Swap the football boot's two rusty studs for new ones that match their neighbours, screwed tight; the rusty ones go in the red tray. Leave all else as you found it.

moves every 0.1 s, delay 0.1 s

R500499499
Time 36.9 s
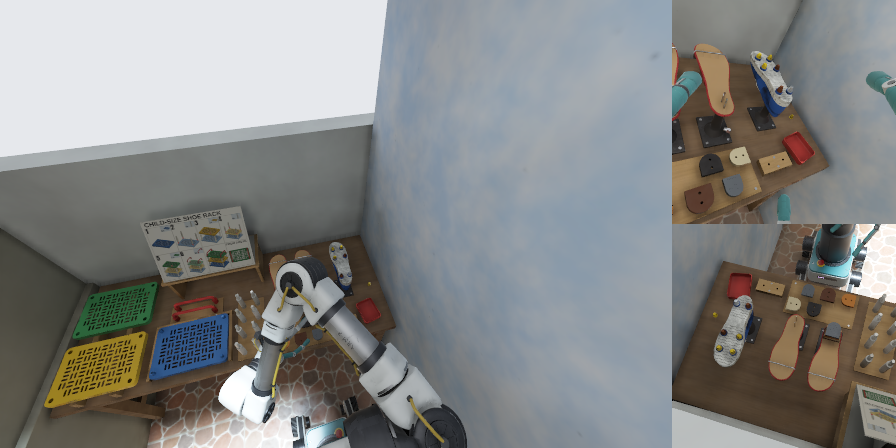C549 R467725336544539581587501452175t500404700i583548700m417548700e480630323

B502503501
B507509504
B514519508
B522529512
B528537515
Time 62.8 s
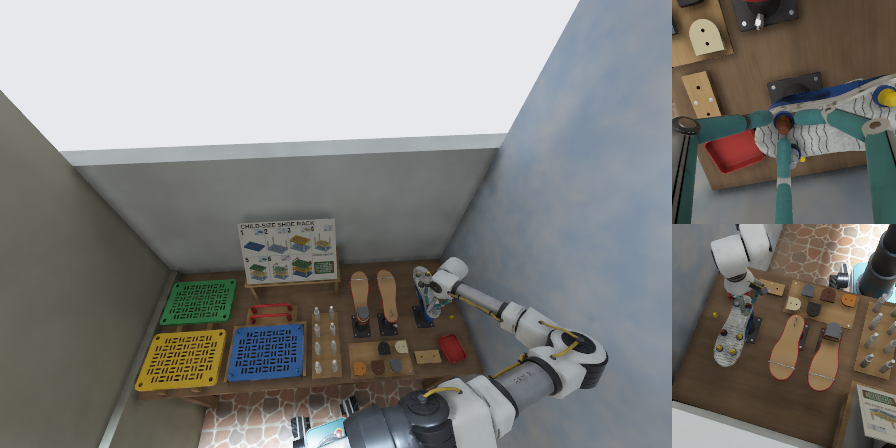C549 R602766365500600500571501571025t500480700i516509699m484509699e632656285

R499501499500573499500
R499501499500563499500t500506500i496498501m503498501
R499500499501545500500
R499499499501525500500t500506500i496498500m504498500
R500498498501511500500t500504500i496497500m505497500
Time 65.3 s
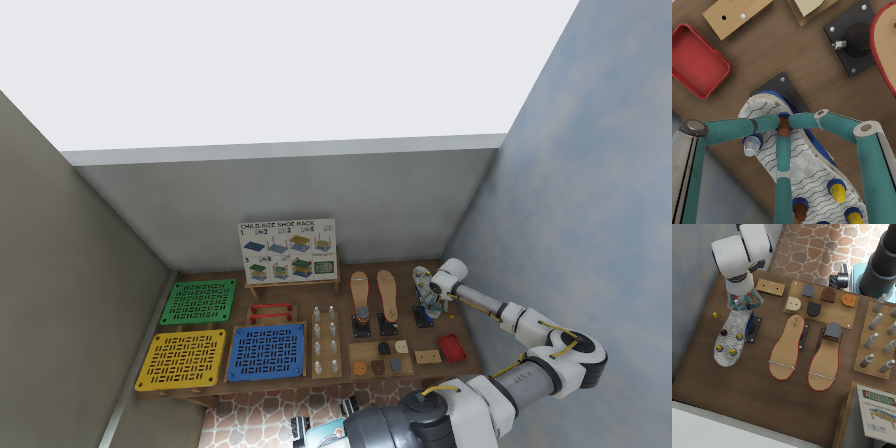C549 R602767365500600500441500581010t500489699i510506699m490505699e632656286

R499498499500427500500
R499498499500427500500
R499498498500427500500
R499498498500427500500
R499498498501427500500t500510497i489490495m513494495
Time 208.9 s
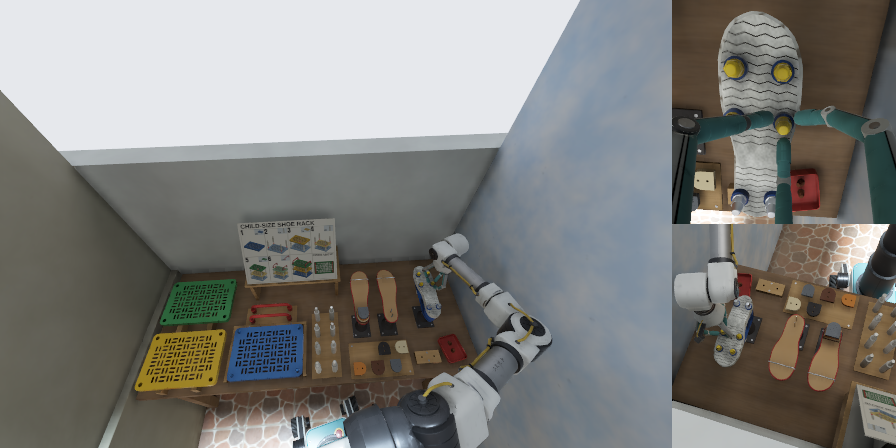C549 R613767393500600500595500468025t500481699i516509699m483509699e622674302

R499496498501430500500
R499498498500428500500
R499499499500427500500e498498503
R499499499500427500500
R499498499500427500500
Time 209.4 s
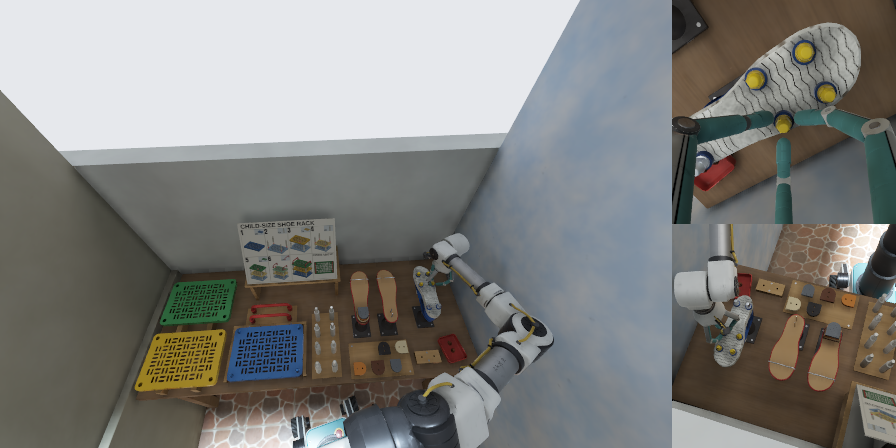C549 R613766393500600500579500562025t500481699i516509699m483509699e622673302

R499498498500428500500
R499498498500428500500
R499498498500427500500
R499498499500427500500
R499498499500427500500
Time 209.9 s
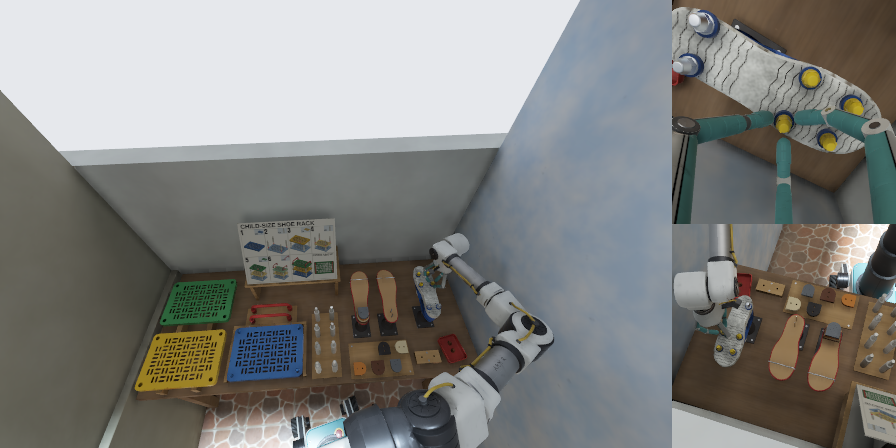C549 R613766393500600500485500599025t500481699i516509699m483509699e622673302

R499499499501427500500
R499498498501427500500
R499498498500427500500
R499498498500428500500e498499503
R499499499500428500500
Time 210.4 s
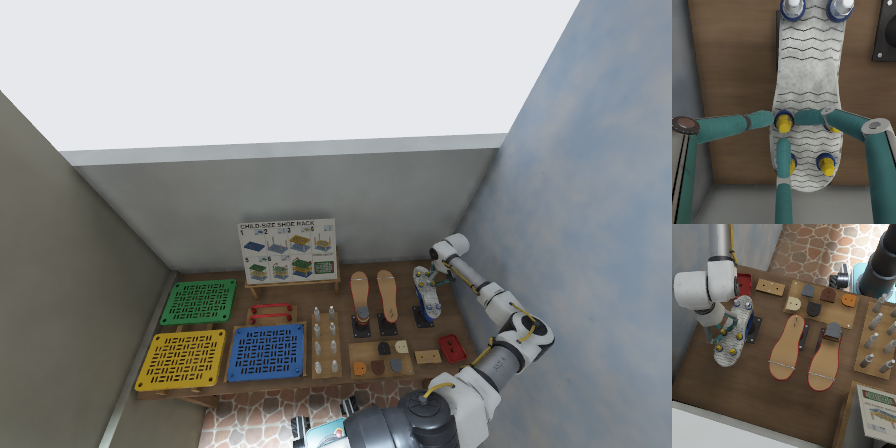C549 R613766393500600500406500534025t500481699i516509699m483509699e622673302

R499499499501428500500
R499498499501427500500
R499499498500427500500
R499499498500427499500
R499501499500427500500
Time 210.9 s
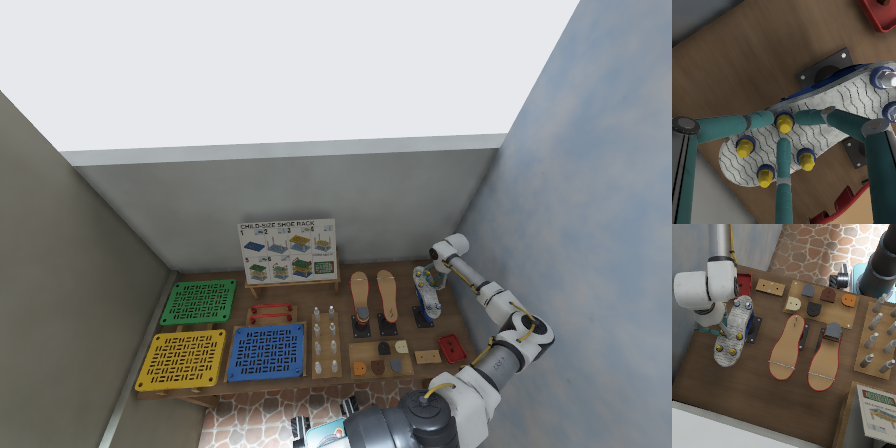C549 R613766393500600500424500435025t500481699i516509699m483509699e622672302

R499501499501427500500
R499501498500438500500t500504500i496498500m504498500
R499500498500456500500
R499499498500475500500i496498500
Rt500504500i496498500m504498500
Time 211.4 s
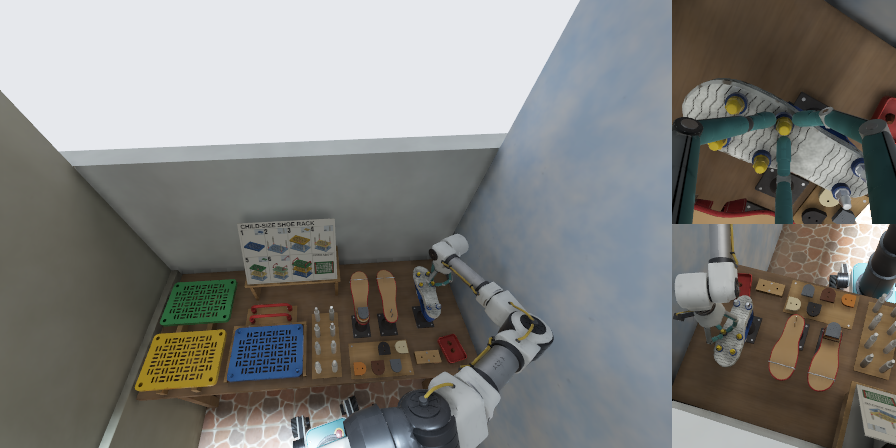C549 R613767393500600500509500400018t500485699i513508699m486508699e622673303

Ri497498500
Rt500499500i499499500m501500500
Rt500502499i495497498m505497498
Rt500507498i489494496m510494496
R499498499500502500500t500510497i487492494m513493495
R499498499500512500500t500508497e498498504
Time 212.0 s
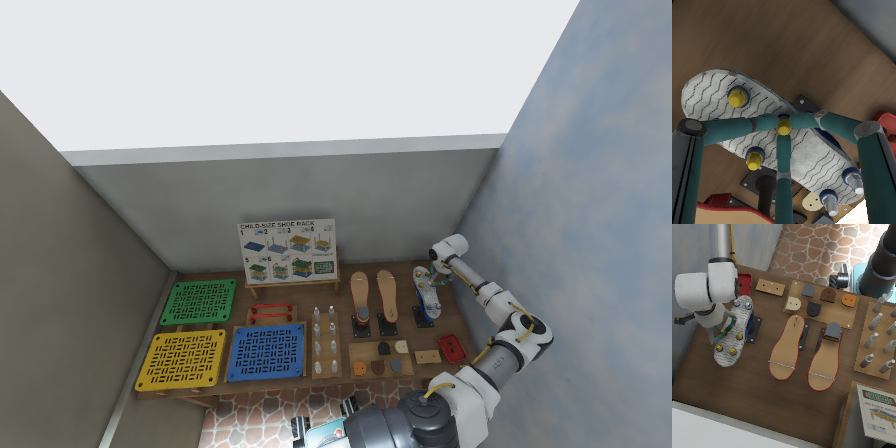C549 R613767392500600500519500402011t500488699i510506699m489506699e622673303

R499498499500527500500
R499497499501545500500
R499498499501559499500i487494495m511492495
R500498499500568499500
R499498499500571500500
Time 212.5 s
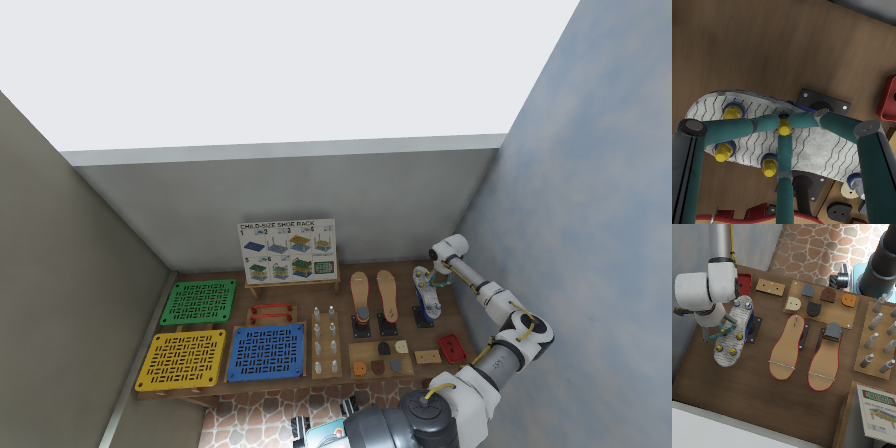C549 R613767393500600500475500403010t500489698i510505699m491507699e622672303

R499498499500572500500
R499497499500572500500
R499498498500573500500
R499498499500573500500
R499498499500573500500
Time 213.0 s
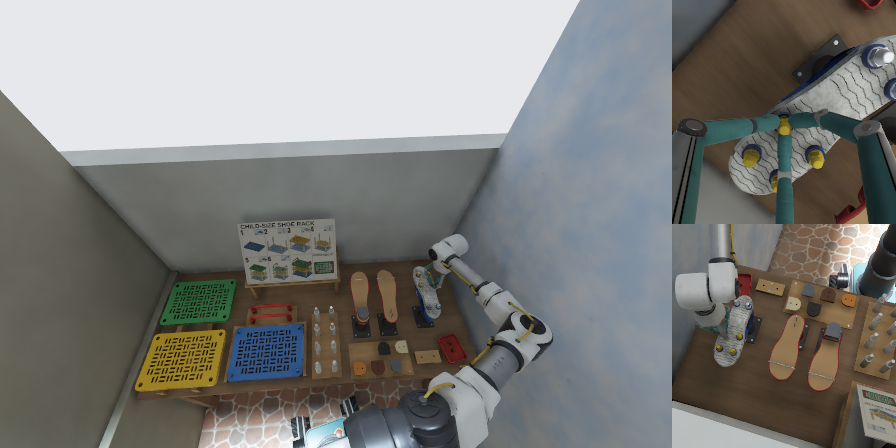C549 R613767393500600500404500473010t500489698i510505699m491506699e622673302

R500498499500572500500i486495495m510492496e498501503
R500498498500572500500
R500497499500572500500
R499497499500573500500
R499498499500573500500
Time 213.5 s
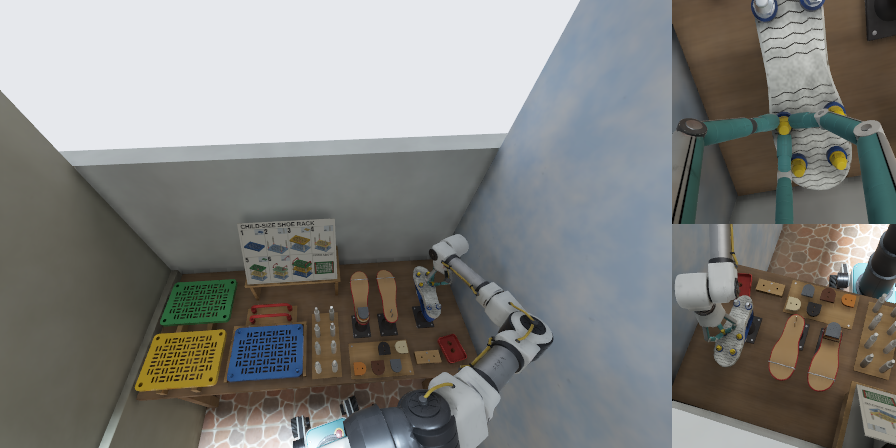C549 R613767393500600500429500571010t500488698i510506699m491506699e622673302

R499498498500573499500
R499498498500572499500
R499498499500572500500
R499498499500572500500e498502502
R500498498500573500500
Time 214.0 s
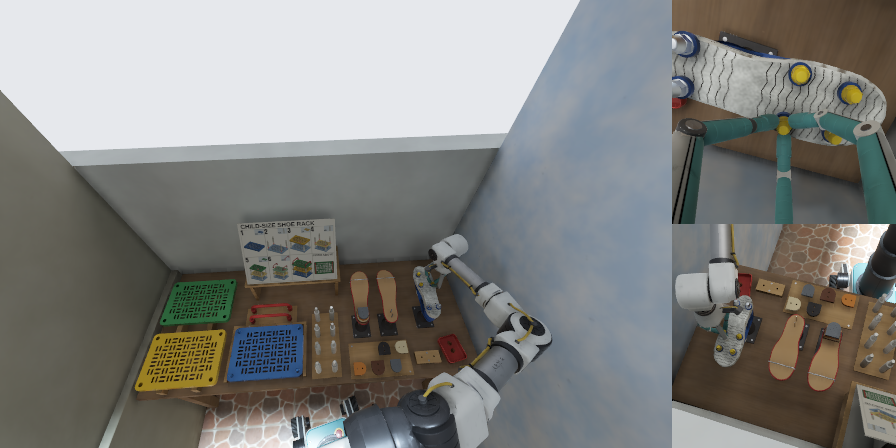C549 R613767393500600500527500596010t500488698i510505699m490505699e622674302

R499497498500573500500
R499498498500573500500
R499498498500572500500
R499498498500572499500
R499498499500569499500t500506498i490497496m508494496
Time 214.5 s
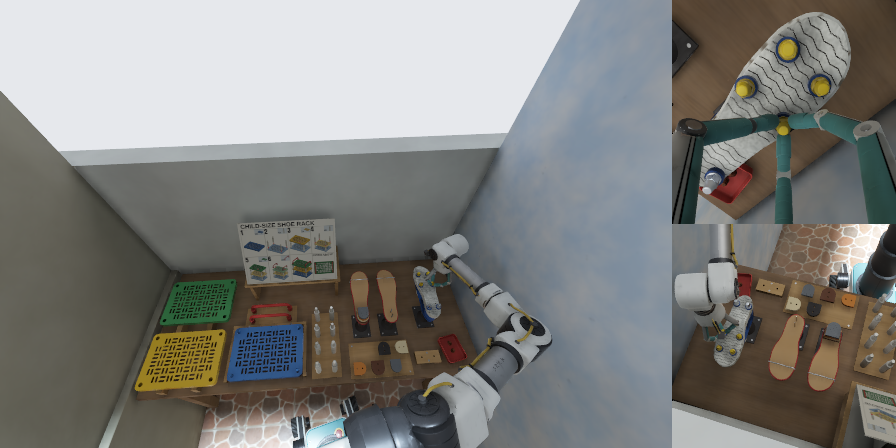C549 R613767393500600500597501524010t500488698i510505699m490506699e622674302

R499498499500554500500t500502499i496499499m503498499e498502502
R499498499501535500500t500499500i501500500m499500500
R499497498501517500500t500498500i501500500m499500500
Rt500498500i502501500m499501500
R499498498t500498500m498501500
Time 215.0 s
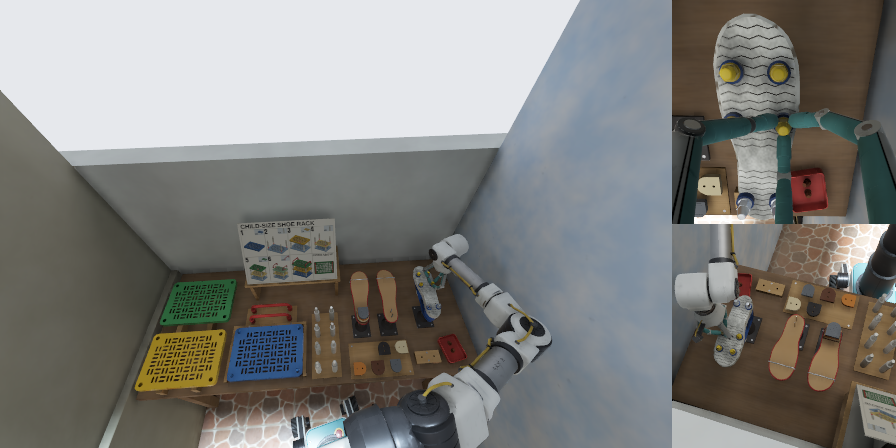C549 R613767393500600500589500454013t500486698i511506699m488507699e622674302

Rt500497500i503502500m497501500
Ri504503500m497502500
Rt500498501m497502500
R499498499500493500500t500498501
R499497499500481500500i501501500
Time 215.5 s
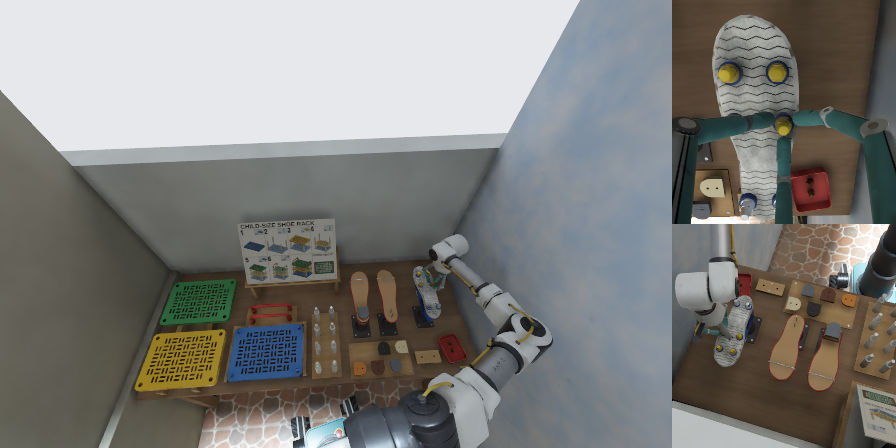C549 R613767393500600500588500453022t500483699i515509699m485509699e622674302

R499496499500465500500
R499495498500449500500t500499500
R499495498500437500500
R499496498500432500500
R499498499500430500500
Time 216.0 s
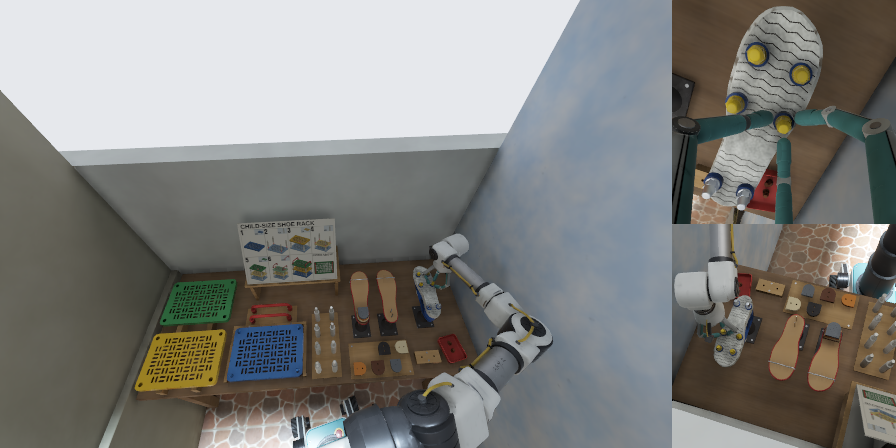C549 R613766393500600500600500504025t500481699i516510699m483510699e622674302

R499499499500429500500e498499503
R499499499500429500500
R500498498500429500500
R499498498500430500500
R499498498500430500500
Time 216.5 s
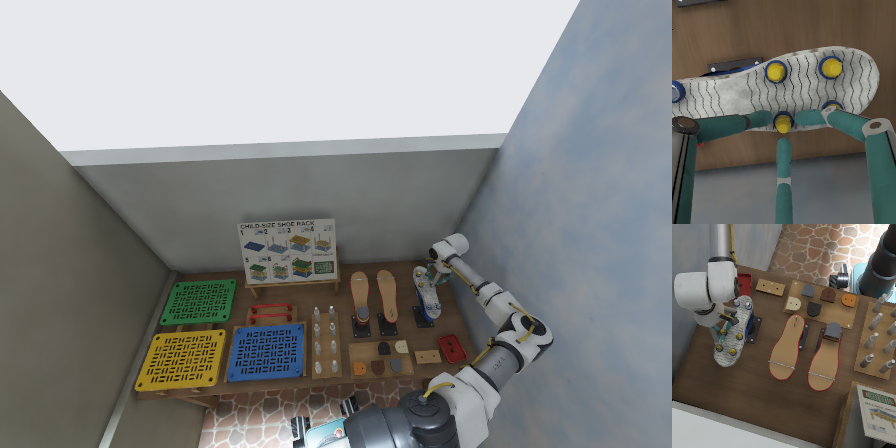C549 R613766393500600500548500588025t500481699i516510699m483510699e622673302

R499498499500429500500
R499498499500429500500
R499499499500429500500
R499499498500429500500
R499499498500429500500e499498501
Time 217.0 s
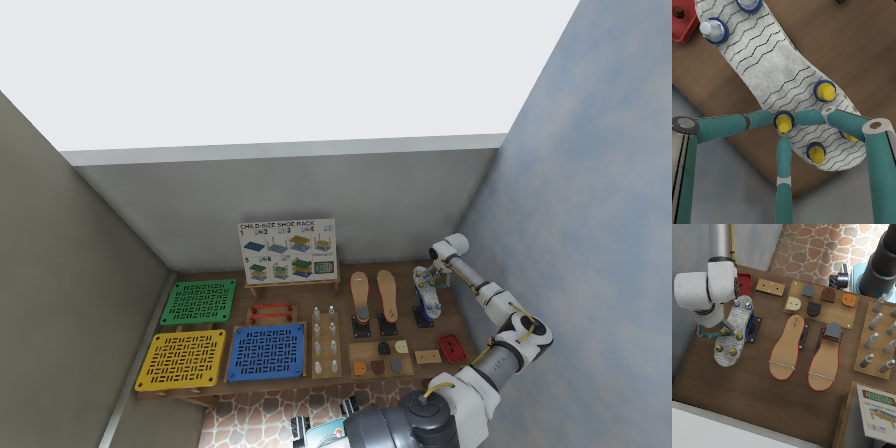C549 R613766393500600500449500586025t500481699i516510699m483510699e622673302

R499498498500429500500
R499498499501430500500
R499499499500430500500
R499501498500430500500
R499501498500429500500
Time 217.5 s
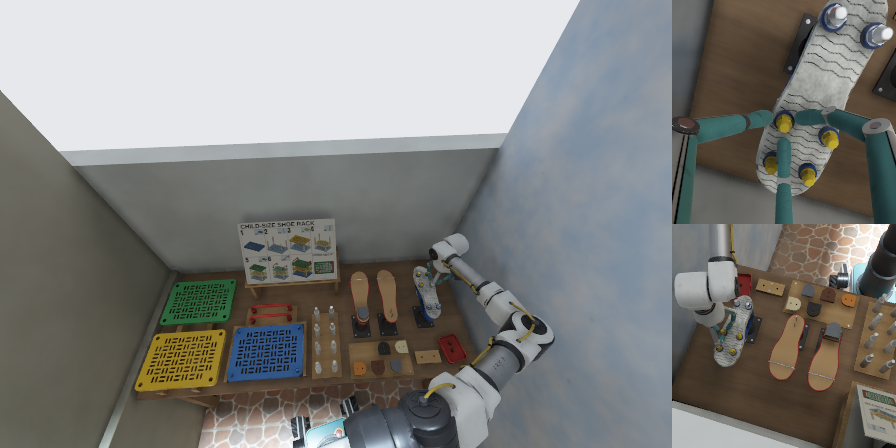C549 R613766393500600500400500500025t500481699i516510699m483510699e622672302

R499501499500439500500t500504500i496498500m504498500
R499500499500457500500
R499499499500476500500t500504500i496498500m504498500
R499498498501489500500t500504500i496497500m504498500
Rt500504500m503498500
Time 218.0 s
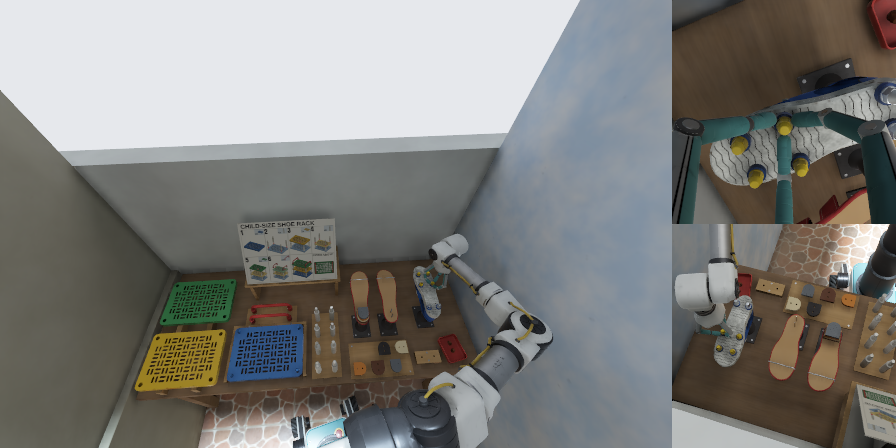C549 R613767393500600499429500430017t500485699i513508699m487508699e622673303

Rt500502499i497498499m503498499
R499498499500500500500t500505497i492495496m508495496
Rt500509496i487492494m514493494
R499498499i488493495m513493495
R499498499500502500500
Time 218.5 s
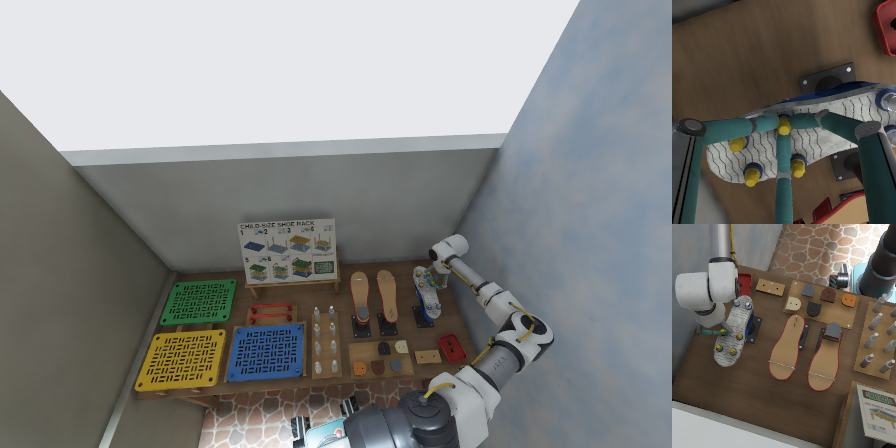C549 R613767392500600500431500427010t500488698i510506699m490506699e622672302

R499498499500513500500
R499498499500527500500
R500498499500545500500
R500498498500558500500e499500502
R500498498500567500500
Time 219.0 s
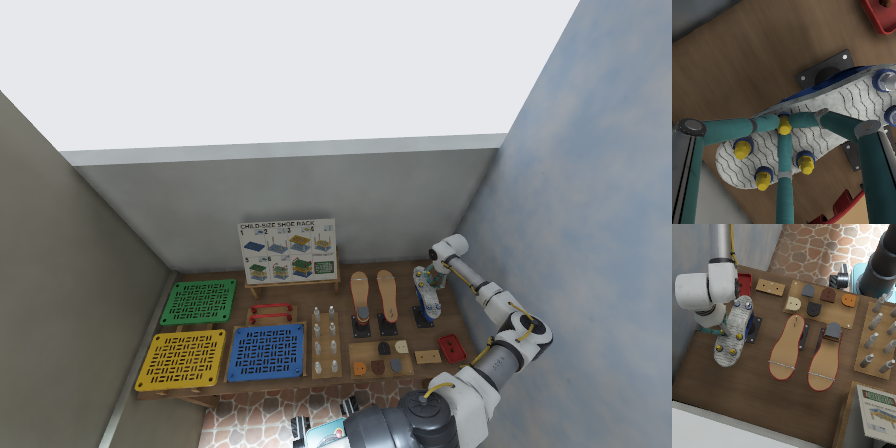C549 R613767393500600500415500448010t500488698i511505699m491506699e622673302

R499498498500570499500
R499498498500571499500i487495495m510492496
R499498498500571500500
R499498498500571500500
R499498499500571500500
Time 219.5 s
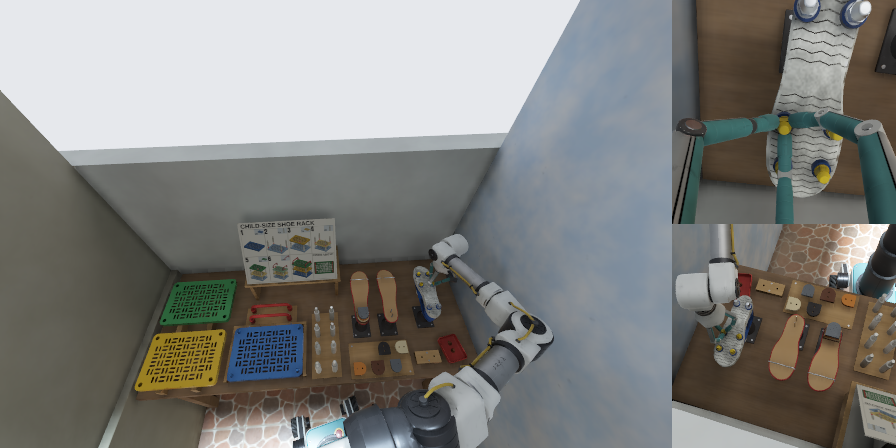C549 R613767392500600500410500543010t500488698i511505699m491506699e622673302

R499498499500572500500
R499498498500572500500
R499498498500572500500e498500503
R499498498500571500500
R499498499500571500500
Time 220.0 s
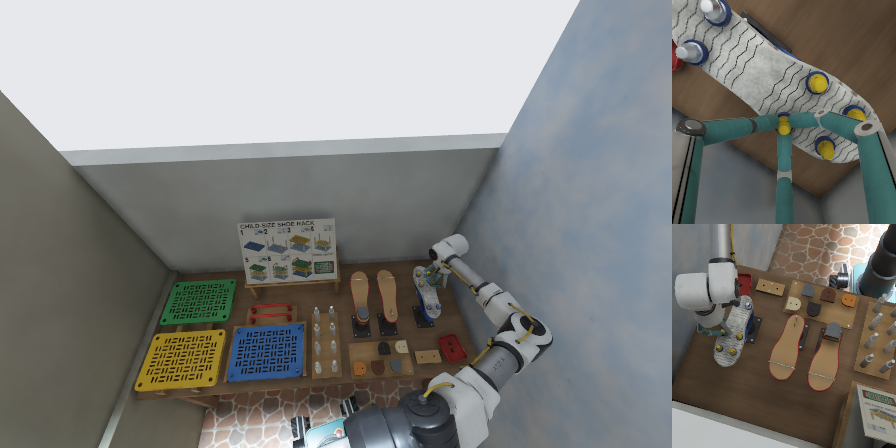C549 R613767392500600500492500600010t500488698i510505699m491506699e622674302

R499498499500571500500i487496495m510491495
R499498499500572500500
R499498499500572499500
R499498499500572499500
R499498498500568499500
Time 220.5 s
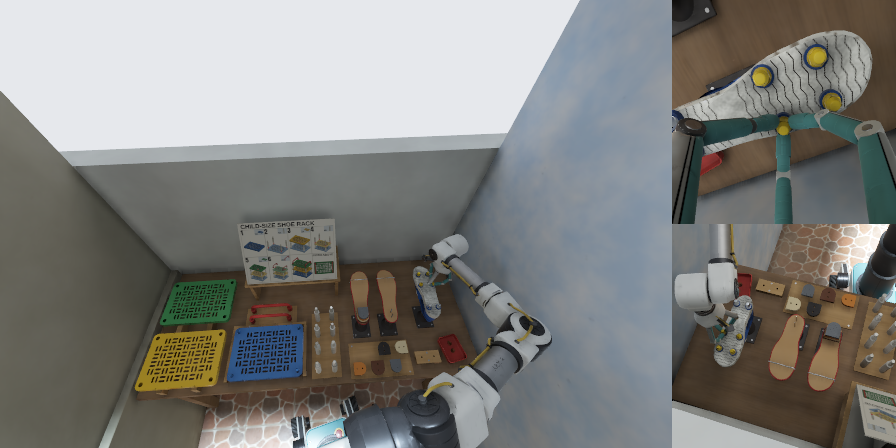C549 R612768393500600500582501557010t500488698i510506698m490505699e622674302

R499498498501553500500
R499498498501534500500
R499497499501517500500
hold
R499498499500502500500
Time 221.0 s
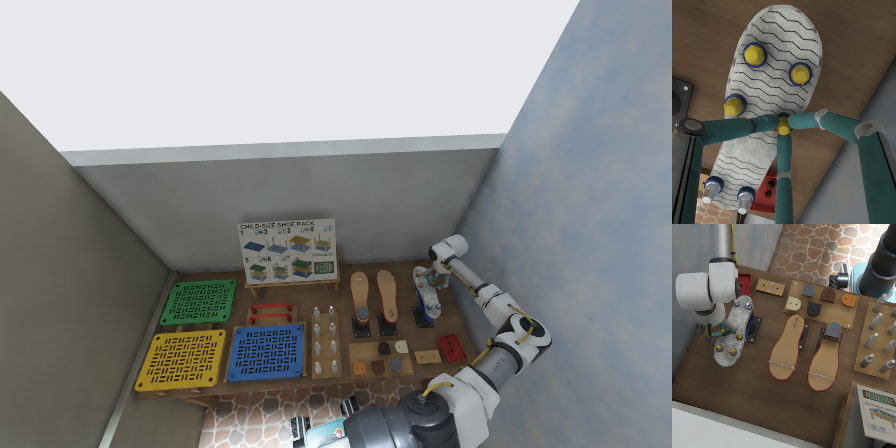C549 R612768393500600500600500490010t500488698i510505698m490506699e622675302

hold
hold
R499498499500504500500t500510497i484495494m513489493
R499498499500508500500t500516494i477491490m521485489
R499498499500511500500t500517494i475490489m522484489
R499497499500511500500
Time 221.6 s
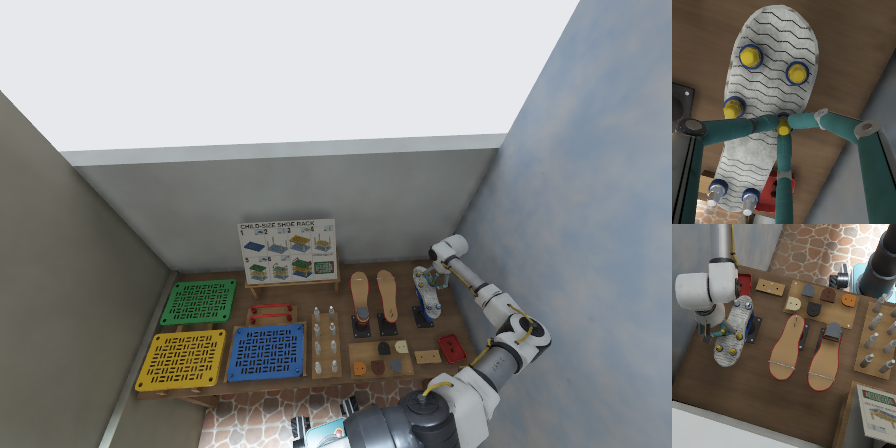C549 R612768393500600500599500485009t500489698i510505698m491506698e622675302

R499497499500512500500
R500497499500512500500
R500498499501512500500e499500503
R500498499501512500500i474491489m520482489
R500497499501512500500
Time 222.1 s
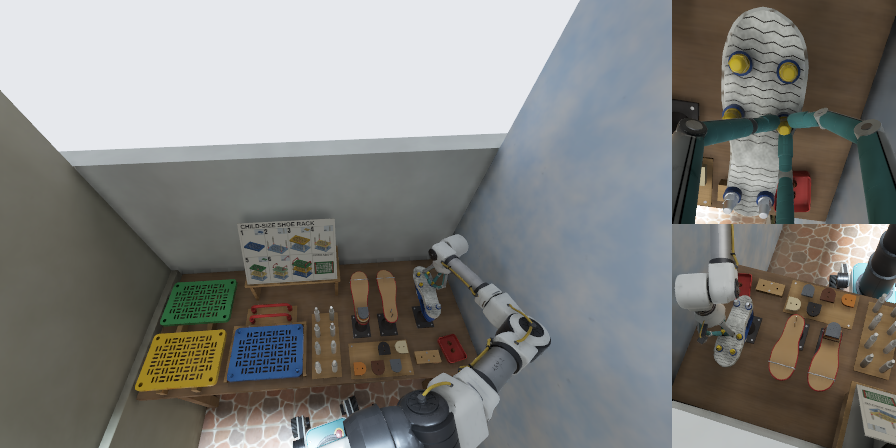C549 R612768392500600500595500469009t500489698i510504698m492507698e622675302

R500497499500512500500
R499497499500512500500i473493489m520481489
R499497499500512499500
R500498499500511499500
R500498499500511500500
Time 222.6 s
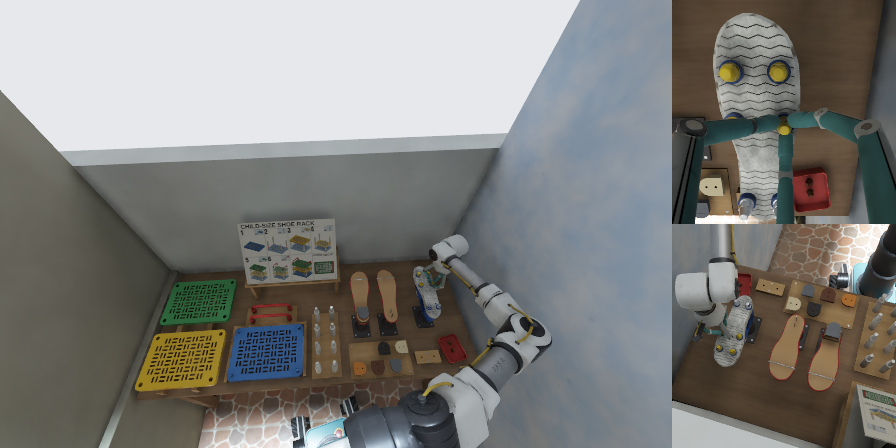C549 R613768392500600500588500453009t500489698i511504698m492507698e622675302

R500497499500510500500i472494489m519480489
R500497499500510500500
R500497499500509500500m518479489
R500498499500509500500
R500498499501509500500
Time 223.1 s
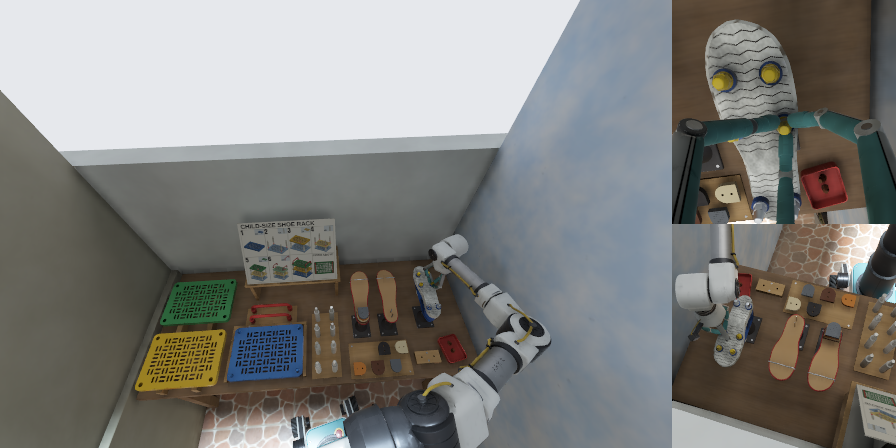C549 R613768392500600500581500441009t500489698i511504698m492507698e622675302

R500497499501509500500i472495488m518478488
R500497499500508499500
R500497499500507499500
R500497499500505500500t501516494i471496488m517477488
hold
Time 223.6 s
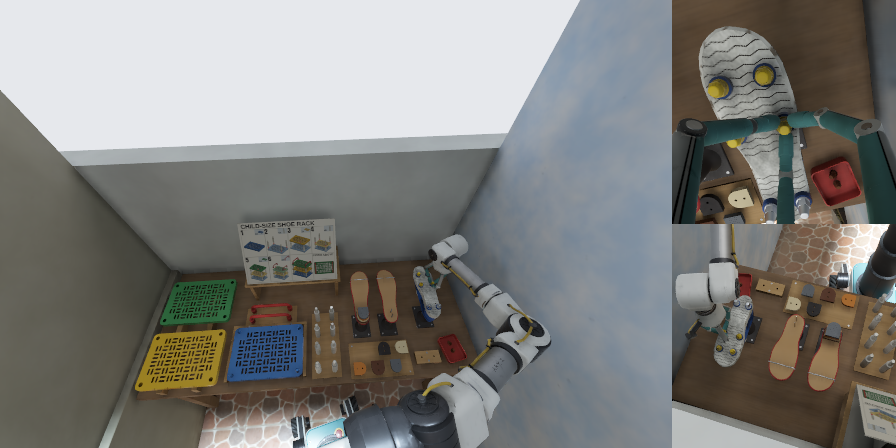C549 R613768392500600500573500432009t500489698i511504698m492507698e622675302

Rt501516494i470497488m517476488
hold
hold
R500497499500493499500t500508497i485497495m509489495
R500497499500487499500t500499500i500500501m501500500
R500498499500487500500i501501500m499500500
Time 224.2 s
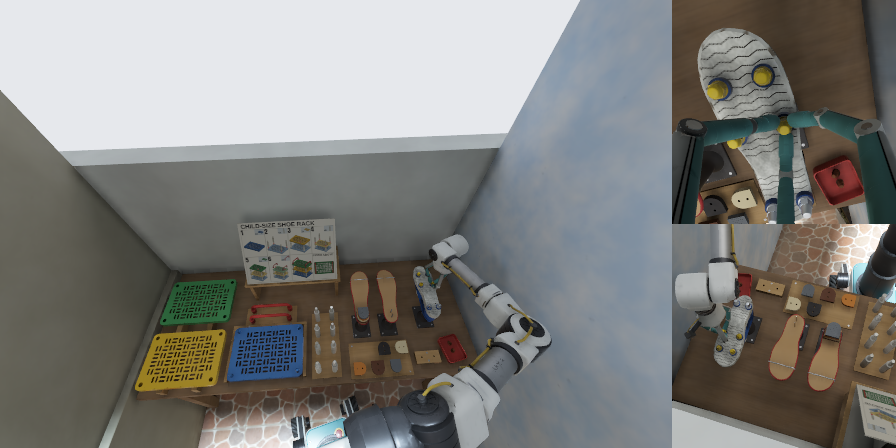C549 R613768392500600500573500432009t500489698i511504698m492507698e622675302

R500498499t500499500i501501500m499500500
Rt500499499i501501499m499500499
Rt500498500i502502500m498501500
Rt500497500m498501500
Rt500498500
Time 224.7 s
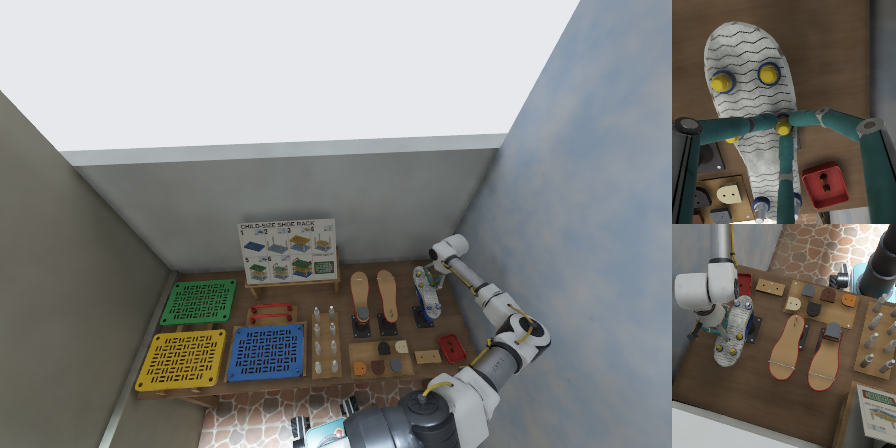C549 R613767393500600500580500441015t500486698i513505698m489509698e622675302

R499494498t500498501i502502500m497501500
R499487498t500498501i502503500m496500500
R498476496502498499500t500493502i506505501m492503501
R495466492504495498500t500489501i509506501m489505501
R492460484508489495500
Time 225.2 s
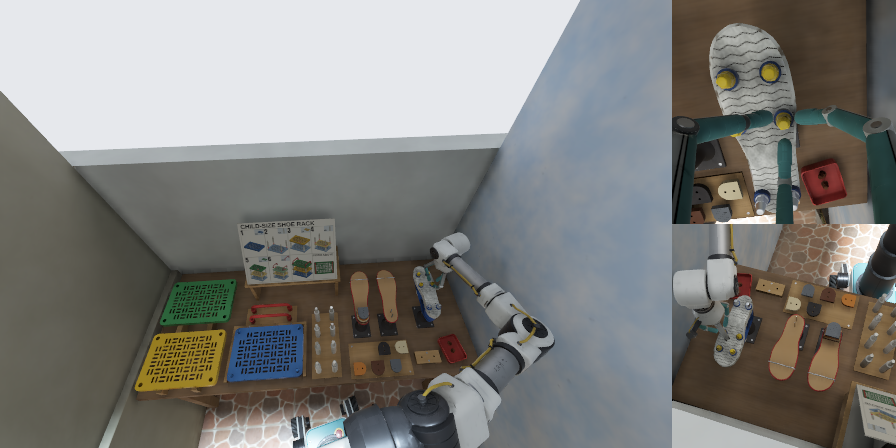C549 R613763392500600501581500441030t500478700i519510699m482511699e622674301

R487457473512482492500
R483458464515476489500i502501500
R480461460516474487500i501501500
R481467464514477488500e514450459
R484476473510482490500e508465470
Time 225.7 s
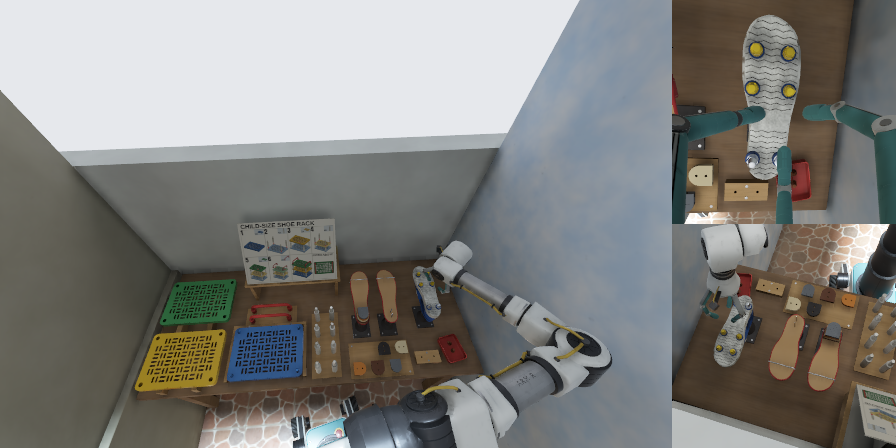C549 R608746382512597521594496466044t500472700i525514700m475515700e632654286

R489485483506489494500e504479481
hold
hold
hold
hold
